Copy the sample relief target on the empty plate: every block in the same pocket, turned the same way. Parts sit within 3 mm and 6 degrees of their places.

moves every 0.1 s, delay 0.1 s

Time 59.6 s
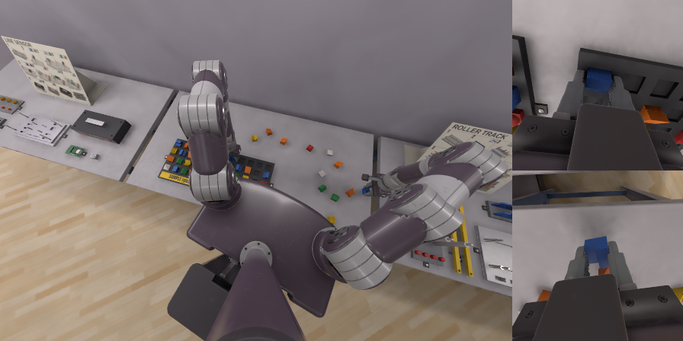C569 R637709299500600500486500401029e616587282 L467715349501600500596499472037e468588350

R464488503 L500482500
R450491505500501500500 L499474500
R442494506500502501500 L497480500500502500500
R441497505500502501500 L496490500500503500511
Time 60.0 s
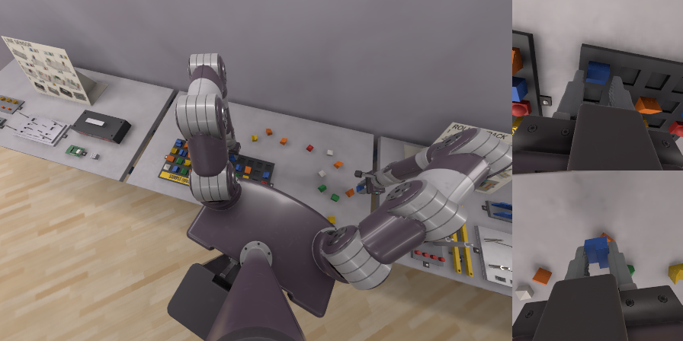C569 R624703300501600500485500401029e608578286 L467708349500600500596500472037e468581348

R442499505 L493496502500504500500
R442500506500502501500 L491497503500505500500
R441500505 L490498504500506500500
R441500504500502500500 L490498503500506500500
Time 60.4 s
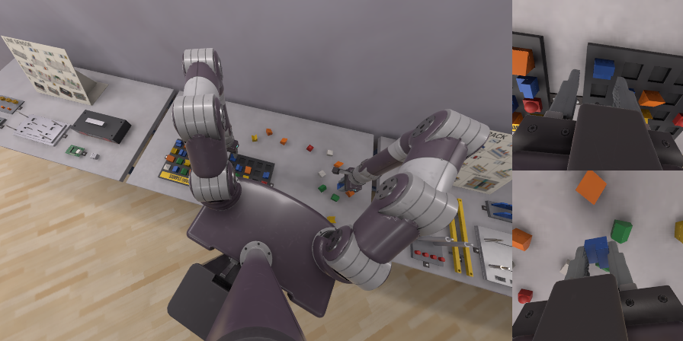C569 R603702303500600500483500402029e595575295 L466706349500600500595500468048e466578347

R441500505 L490499503500506501500
R441499506501502501500 L490499503500506501500
R442499506 L490499503500506500500
R442500505500502501500 L491499503500506500500
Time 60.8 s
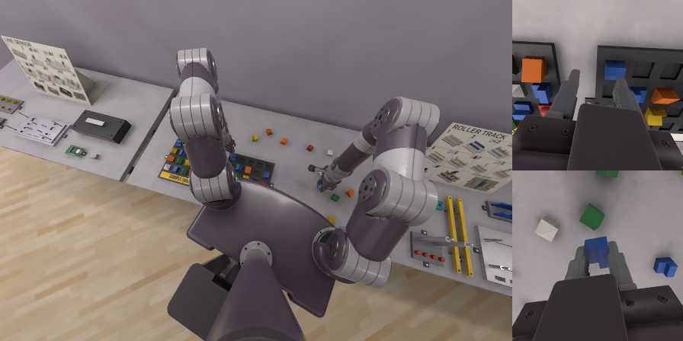C569 R576702306501600500479500402029e574575303 L461705351500600500591500458048e463578346

R442500505500502501500e468501504 L491499503500506500500e491500505
R443500505 L492499502500505500500e492500506
R442500505500501501500 L494499502500504500500
R442500504500502501500 L496499501501504500500
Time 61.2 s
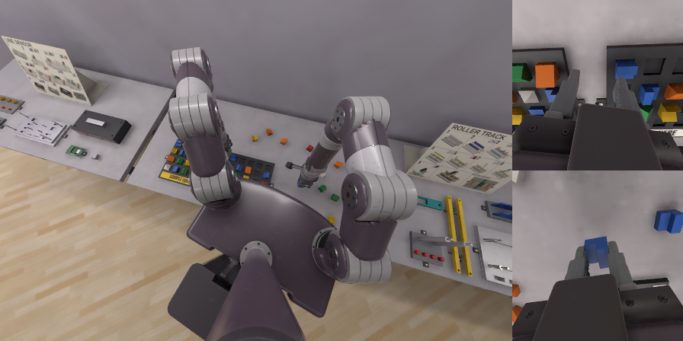C569 R552703309501600500477500403029e552576305 L457706353500600500587499451048e459579348

R442499505500502501500
R442499505501502501500
R443499506
R442499507500501500500
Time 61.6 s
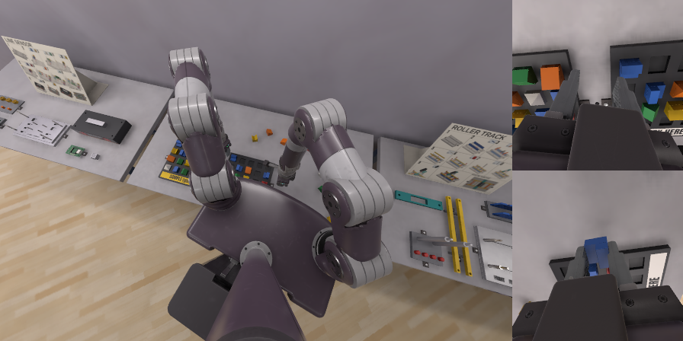C569 R531703310500600499475500403029e531576303 L456706353501600500585500448048e458579348

R442500507500502500500
R445501505
R459502503501502501500
R475503501
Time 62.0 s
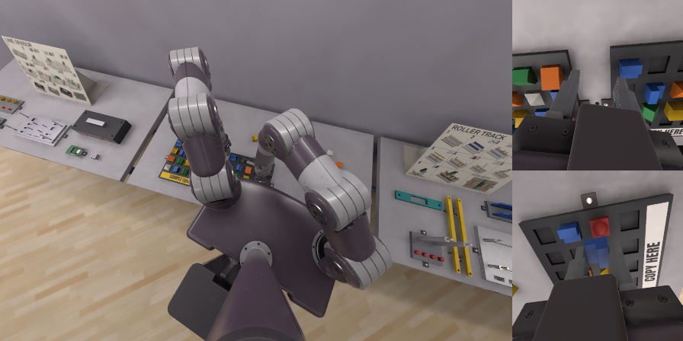C569 R505704314501600500472500404029e516579297 L457706353500600500585500448048e459579348

R488502501
hold
R500499499
hold
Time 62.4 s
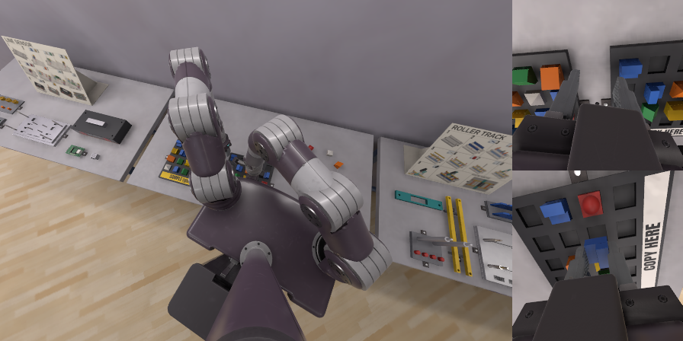C569 R499705315500600500471500404029e512581296 L457706353500600500585500448048e459579348

hold
hold
R501499499 L501499498
R502499498 L502499498
hold
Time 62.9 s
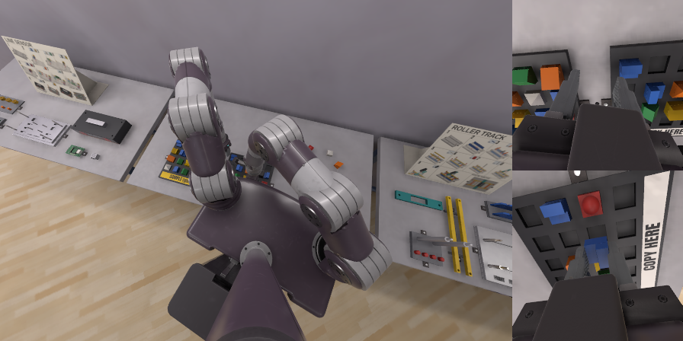C569 R499705315500600500471500404029e512581296 L457706353501600500585500448048e459579348

L501499498
R500499499
hold
R500504499
R500513499
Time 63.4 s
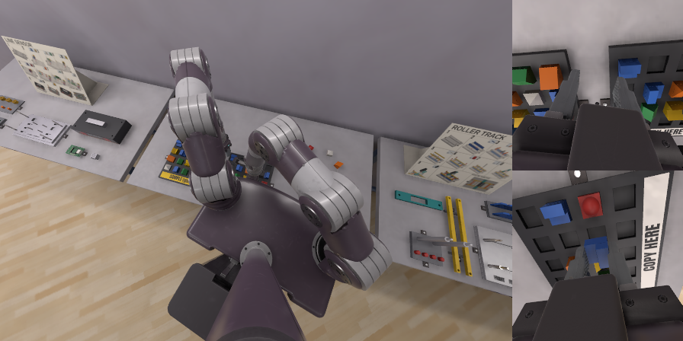C569 R499705314500600500471500404029e512581296 L457706353501600500585500448048e459579348

R500520499
R500520499
R501517499
R501512499
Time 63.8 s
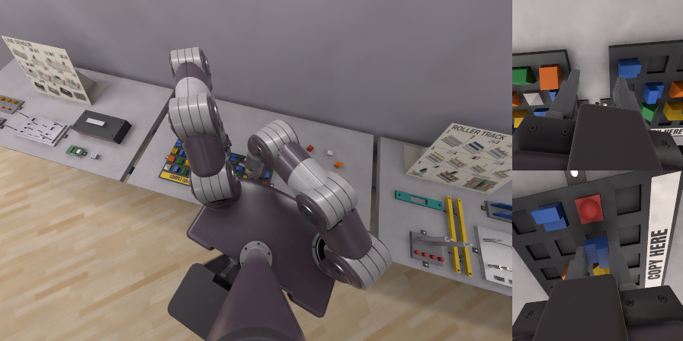C569 R499712314501600500471500404029e511588297 L457706353501600500585500448048e459579348

R501509498
R500506499
R500504499
hold
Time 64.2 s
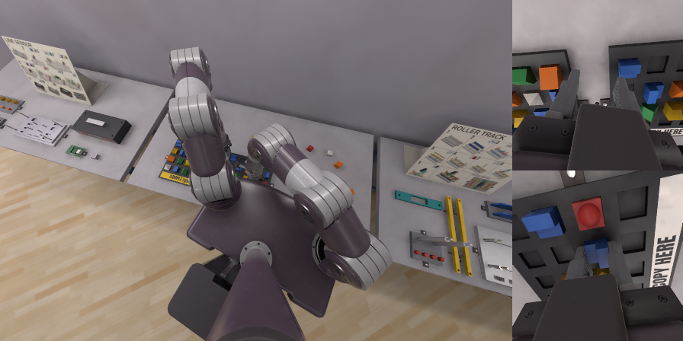C569 R499717315500600500471500404029e510592298 L457706353500600500585500448048e459579348

hold
R500499499
hold
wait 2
R501499499500500500510
